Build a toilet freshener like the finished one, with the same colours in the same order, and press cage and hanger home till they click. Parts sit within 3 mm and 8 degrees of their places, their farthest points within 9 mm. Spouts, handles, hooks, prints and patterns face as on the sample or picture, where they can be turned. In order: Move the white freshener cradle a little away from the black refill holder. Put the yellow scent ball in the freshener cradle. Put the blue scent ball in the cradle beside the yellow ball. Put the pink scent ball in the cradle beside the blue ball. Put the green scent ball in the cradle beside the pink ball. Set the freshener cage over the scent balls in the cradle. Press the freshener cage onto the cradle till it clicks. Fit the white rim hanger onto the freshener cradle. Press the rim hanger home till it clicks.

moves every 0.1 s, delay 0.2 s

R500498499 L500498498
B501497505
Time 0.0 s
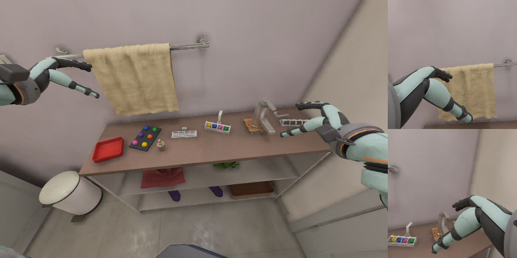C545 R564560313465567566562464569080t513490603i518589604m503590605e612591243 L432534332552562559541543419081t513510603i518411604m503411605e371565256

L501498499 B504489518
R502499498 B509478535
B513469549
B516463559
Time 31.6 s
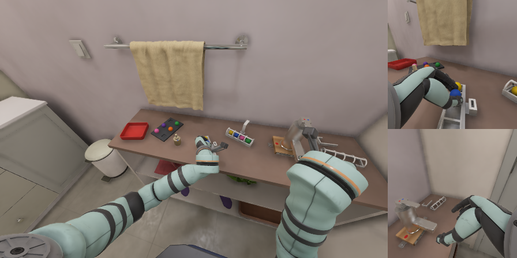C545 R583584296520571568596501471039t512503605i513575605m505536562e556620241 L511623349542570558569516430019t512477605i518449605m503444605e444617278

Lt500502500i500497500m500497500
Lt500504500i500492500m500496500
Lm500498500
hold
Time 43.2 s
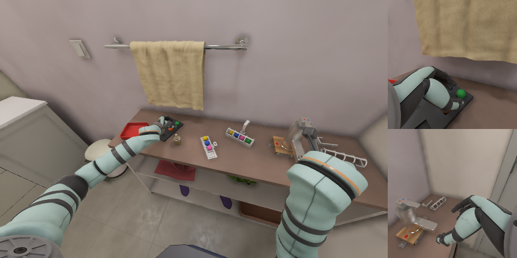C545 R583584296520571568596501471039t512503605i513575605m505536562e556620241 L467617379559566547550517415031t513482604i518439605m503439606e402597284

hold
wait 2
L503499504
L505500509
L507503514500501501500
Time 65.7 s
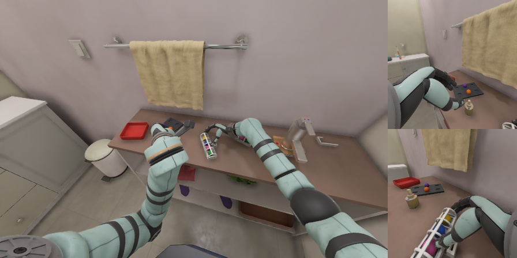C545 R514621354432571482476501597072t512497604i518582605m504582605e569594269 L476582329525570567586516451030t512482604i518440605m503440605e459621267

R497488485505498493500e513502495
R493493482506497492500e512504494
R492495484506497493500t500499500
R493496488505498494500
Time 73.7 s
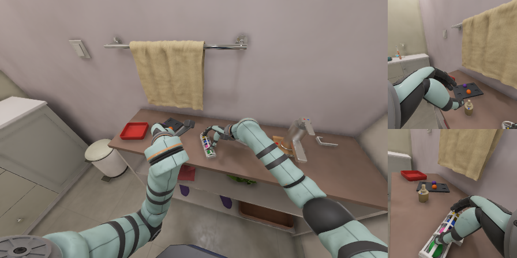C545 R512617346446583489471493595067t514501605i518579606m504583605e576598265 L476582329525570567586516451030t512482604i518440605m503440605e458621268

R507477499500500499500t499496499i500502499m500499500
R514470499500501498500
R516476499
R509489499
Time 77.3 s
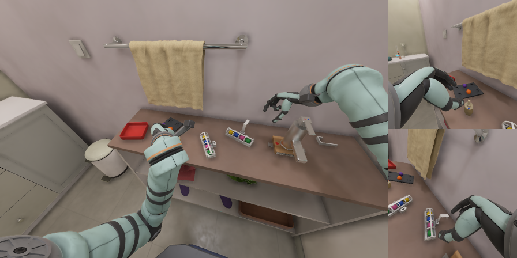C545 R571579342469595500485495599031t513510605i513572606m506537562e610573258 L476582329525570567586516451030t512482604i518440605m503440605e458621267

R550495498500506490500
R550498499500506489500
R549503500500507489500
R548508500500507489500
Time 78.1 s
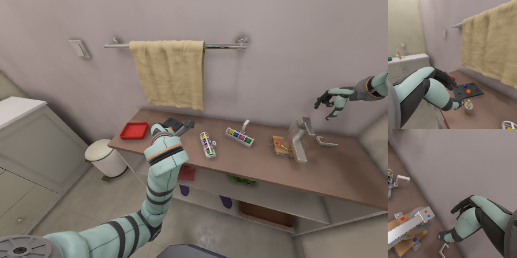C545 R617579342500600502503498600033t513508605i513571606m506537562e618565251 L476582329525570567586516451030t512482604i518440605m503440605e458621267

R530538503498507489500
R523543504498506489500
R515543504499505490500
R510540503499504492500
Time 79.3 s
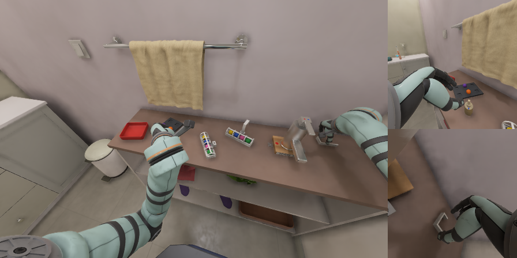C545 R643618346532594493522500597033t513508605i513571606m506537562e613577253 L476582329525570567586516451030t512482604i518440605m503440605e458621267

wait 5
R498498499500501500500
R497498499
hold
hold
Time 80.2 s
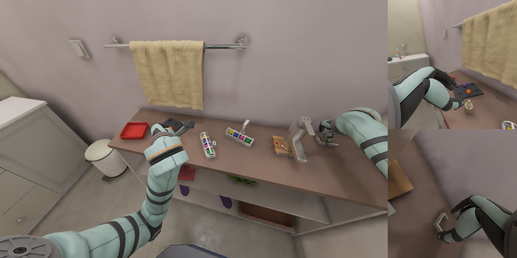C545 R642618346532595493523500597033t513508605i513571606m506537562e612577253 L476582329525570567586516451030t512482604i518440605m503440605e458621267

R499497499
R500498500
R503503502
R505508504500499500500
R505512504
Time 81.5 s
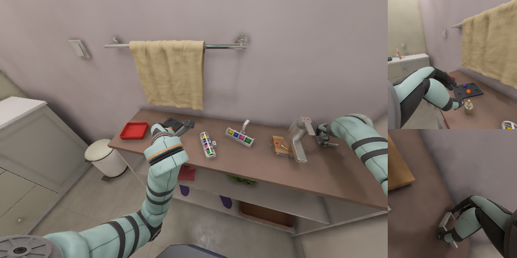C545 R645626348532595493522500597033t513508605i513571606m506537562e608577257 L476582329525570567586516451030t512482604i518440605m503440605e458621267

Rt500505500i500497500
hold
Ri500497500
Rt500504500i500496500
Rt500504500i500495500
Rt500504500i500495500
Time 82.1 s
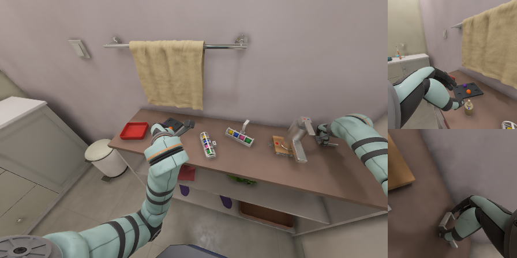C545 R645626348532595493522500597027t513512605i513569606m506537562e608577257 L476582329525570567586516451030t512482604i518440605m503440605e458621267

Rt499500500i500499500
Rt500509498i500491498m500500499
Rt501518496i501482496m500500497
Rt502525493i502476493
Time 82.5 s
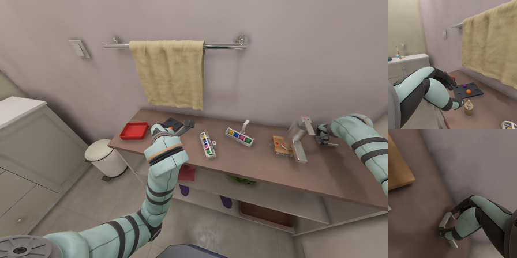C545 R645626348532595493522500597024t513514605i513565606m506537562e608577257 L476582329525570567586516451030t512482604i518440605m503440605e458621267

Ri503477494m500500497
Rt502525493i504475493m500500497
hold
Rm500500497
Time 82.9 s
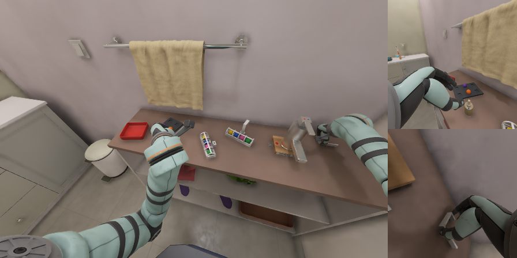C545 R645626348532595493522500597021t513516604i512564605m506537559e608577257 L476582329525570567586516451030t512482604i518440605m503440605e458621267

hold
R498494499
R498488499m500500498
R498479499
R497469498500501501500
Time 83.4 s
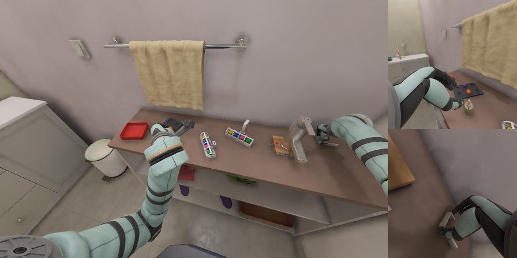C545 R645626348532595493522500597021t513516604i513564605m506537555e608577257 L476582329525570567586516451030t512482604i518440605m503440605e458621267

R492460498501502502500m500501498
R485454499502504504500
R479450499502506506500
R474450499502507508500
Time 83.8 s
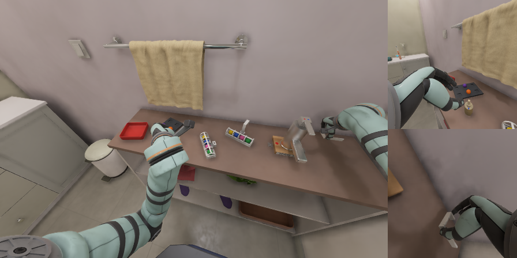C545 R644614348530595493524500597021t513516604i513564605m506537553e611574256 L476582329525570567586516451030t512482604i518440605m503440605e458621267

R471451499503507509500
R470451499503508509500
R467454499503509509500
R464457499505509510500
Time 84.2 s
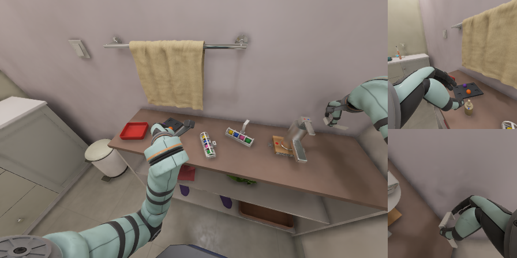C545 R633593348519598495533499594022t513516604i513564605m506538552e612569257 L476582329525570567586516451030t512482604i518440605m503440605e458621267

R460460499506510511500
R457464499506511512500e492490510
R455469499507512513500e492492509
R454474498508512513500
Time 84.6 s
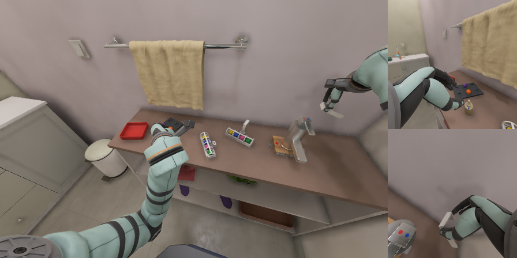C545 R617574348503600501546498589022t513516604i513564605m506538552e610564261 L476582329525570567586516451030t512482604i518440605m503440605e458621267

R454479498509512512500
R453484498509512512500
R453489498510512511500
R453494498510513511500
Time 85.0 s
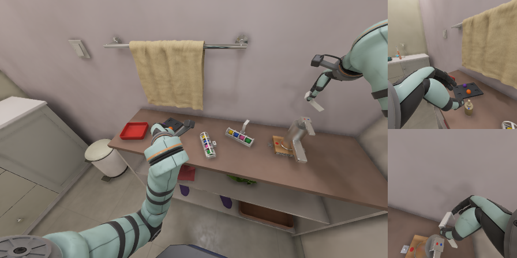C545 R597563348486598514562498578022t513516604i513564605m506538552e607562264 L476582329525570567586516451030t512482604i518440605m503440605e458621267

R453499498511513511500
R453504498511512510500
R453509497512512509500
R453515497512512508500
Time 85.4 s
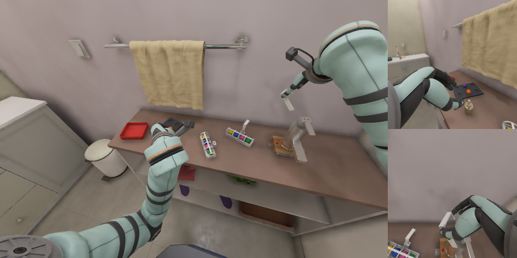C545 R576561349475591533576498565022t513516604i513564605m506538552e602565268 L476582329525570567586516451030t512482604i518440605m503440605e458621267

R453521498513512508500
R453526498513512507500
R456532498512511506500e461539500
R460537498511510505500e456547493
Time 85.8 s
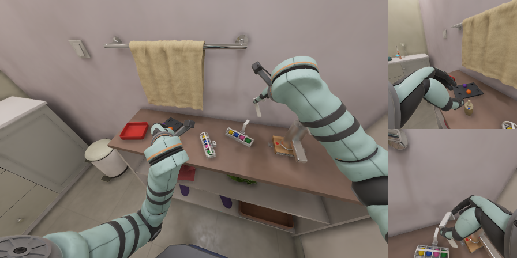C545 R555567349472579554587497549022t513516604i513564605m506538552e592574271 L476582329525570567586516451030t512482604i518440605m503440605e458621267

R463540497511509504500e459543488
R466542498510509504500
R471540498509508503500
R476536498508506502500e478519488
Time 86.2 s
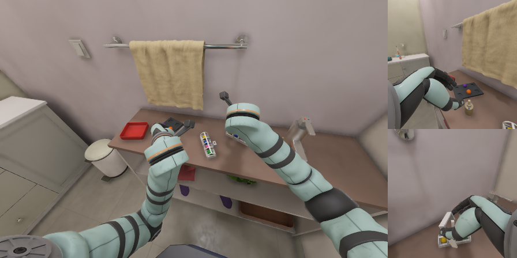C545 R537583349476566571594497534022t513516604i513564605m506538552e575593268 L476582329525570567586516451030t512482604i518440605m503440605e459621267

R482531498506505502500e480517488
R487526499504503501500e484513489
R493519499502502500500e489510491
R498513499501501500500e495506494
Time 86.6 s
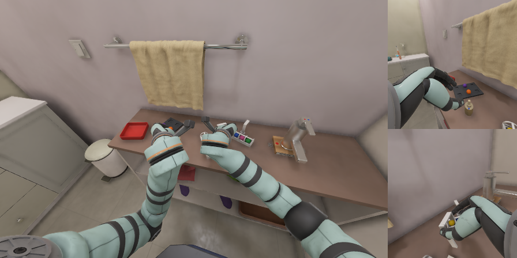C545 R526600349482557580597498524022t513516604i513564605m506538552e564602263 L476582329525570567586516451030t512482604i518440605m503440605e459621267

R500507499
R501502499
hold
hold
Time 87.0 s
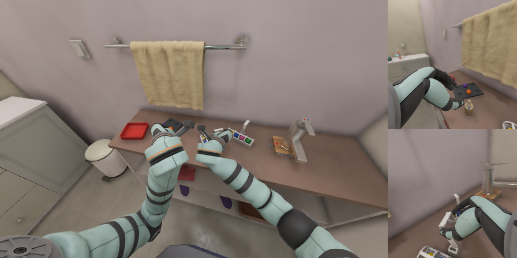C545 R524607349483555582597497522022t513516604i513564605m506538552e561605261 L476582329525570567586516451030t512482604i518440605m503440605e458621267

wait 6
R501499499
hold
hold
hold
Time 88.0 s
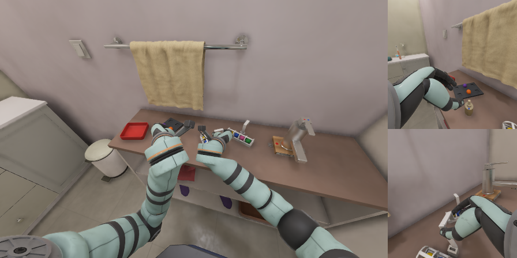C545 R525607349483555582597497522022t513516604i513564605m506538552e561605260 L476582329525570567586516451030t512482604i518440605m503440605e458621267

R501499499500500501500
R501501500498501502500
R500503501498501502500
R500503501
R500503501
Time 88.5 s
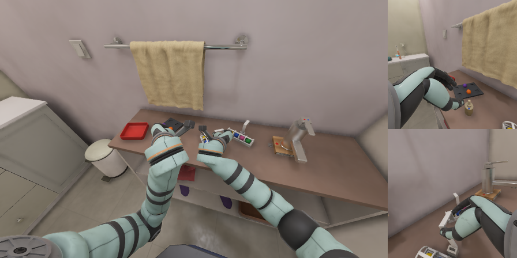C545 R525608349483556581598499522022t513516604i513564605m506538552e561605260 L476582329525570567586516451030t512482604i518440605m503440605e458621267

R500503501
R500502502
R500501502501500501500
R499501501502500501500e497502499
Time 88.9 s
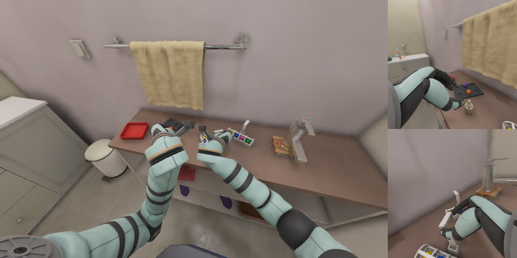C545 R525610350482556581598500521022t513516604i513564605m506538552e561605260 L476582329525570567586516451030t512482604i518440605m503440605e458621267

R500501498505500501500e497508493
R501501495508500502500e498512487
R501501493510500502500e498514484
R501502493510500502500e497513484
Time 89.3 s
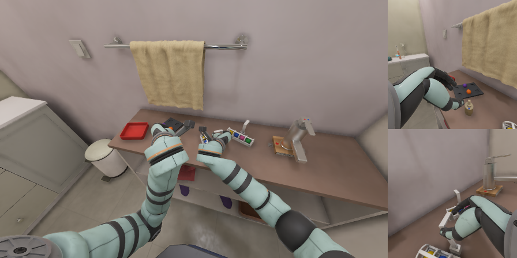C545 R525611351482551584598501521022t513516604i513564605m506538552e560608257 L476582329525570567586516451030t512482604i518440605m503440605e459621267

R501502494509500502500e496512485
R501502494509500502500e495511485 L500498499
R501503495507500501500e496509488
R501502497e497505494
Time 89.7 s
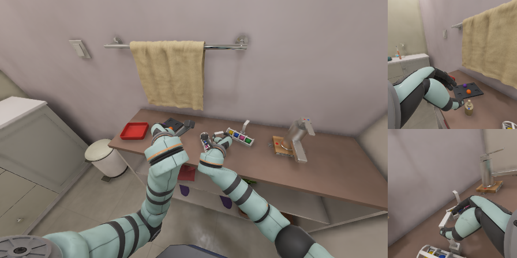C545 R525612349480540589598501521022t513516604i513564605m506538552e559613252 L476582329525570567586516451030t512482604i518440605m503440605e458621267

R501501498e499501498
hold
hold
R500499499t500525493
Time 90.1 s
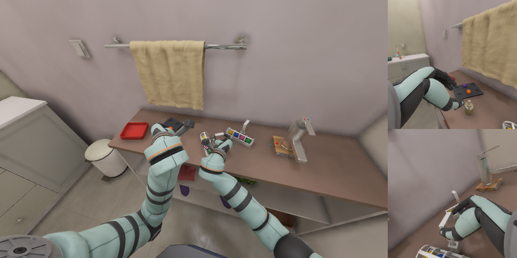C545 R525613348480535592598500521022t513516604i513564605m506538552e557615248 L476582329525570567586516451030t512482604i518440605m503440605e459621267

hold
R500499499
R500501499
R500503499
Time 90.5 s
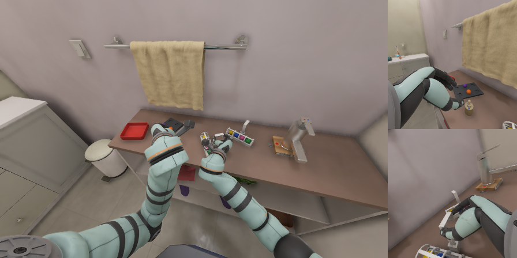C545 R525614348480535592598500521022t512516604i513564605m506538552e557615248 L476582329525570567586516451030t512482604i518440605m503440605e458621267

R500504499
R500504499
hold
R500501500
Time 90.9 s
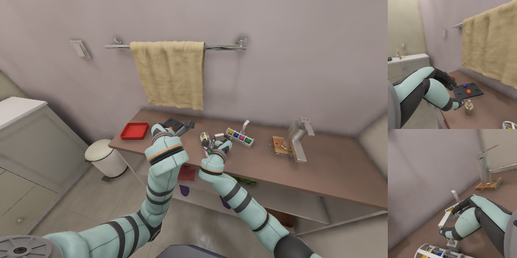C545 R525615348480534592598500521022t514516604i513564605m506538552e557616248 L476582330525570567586516451030t512482604i518440605m503440605e458621268

R499498500
R499497500
hold
hold
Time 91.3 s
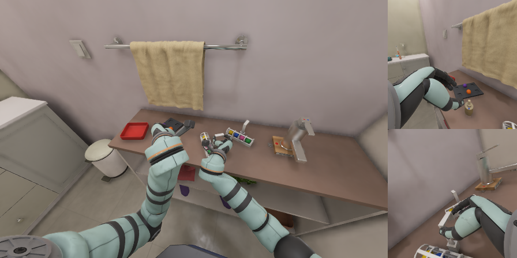C545 R525614348480534592598500521021t514516604i513564605m506538552e557616248 L476582330525570567586516451030t512482604i518440605m503440605e458621268

hold
Rt499513498i501487498
Rt501500500i500499500
Rt500499500i500501500
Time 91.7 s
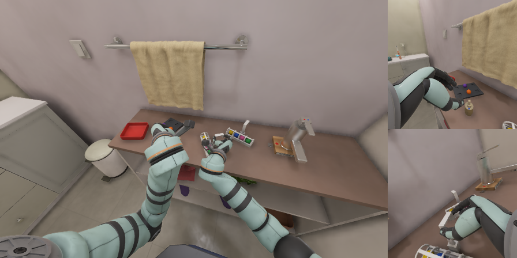C545 R525614348480535592598500521022t513516604i513564605m506538552e557616248 L476582330525570567586516451030t512482604i518440605m503440605e459621268

Rt500499500i500501500
Rt499498500i500502500
Rt500498500i500502500
Rt499493500i500506500m500499504
Ri500505500m500498506
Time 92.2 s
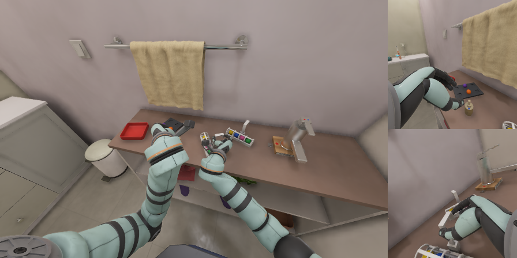C545 R525614348480535592598500521025t514514605i513567605m506538552e557616248 L476582330525570567586516451030t512482604i518440605m503440605e458621267

Rt499496500i500502500m500499507
Rm500500505
R500496499m500501504
R500491499
